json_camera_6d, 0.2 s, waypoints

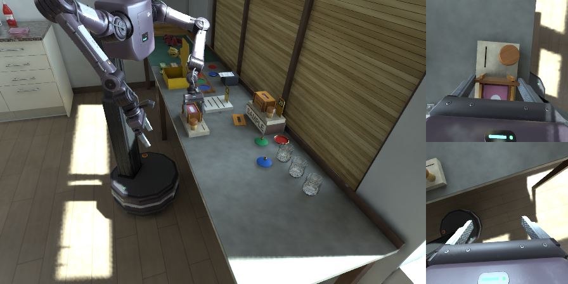R -288 -27 1131, 31 72 62, 12 62 -78, 110. L -110 -168 1516, 5 94 35, -95 15 -28, 93. Base. Camera 1691, 6 -79 -61
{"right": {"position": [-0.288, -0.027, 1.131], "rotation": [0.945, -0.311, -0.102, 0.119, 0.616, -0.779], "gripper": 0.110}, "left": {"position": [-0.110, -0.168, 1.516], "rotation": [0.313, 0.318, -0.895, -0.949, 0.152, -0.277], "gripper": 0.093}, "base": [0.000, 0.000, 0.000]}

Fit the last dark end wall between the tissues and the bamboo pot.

{"right": {"position": [-0.288, -0.027, 1.131], "rotation": [0.945, -0.311, -0.102, 0.119, 0.616, -0.779], "gripper": 0.110}, "left": {"position": [-0.110, -0.167, 1.517], "rotation": [0.321, 0.320, -0.892, -0.946, 0.156, -0.284], "gripper": 0.087}, "base": [0.000, 0.000, 0.000]}
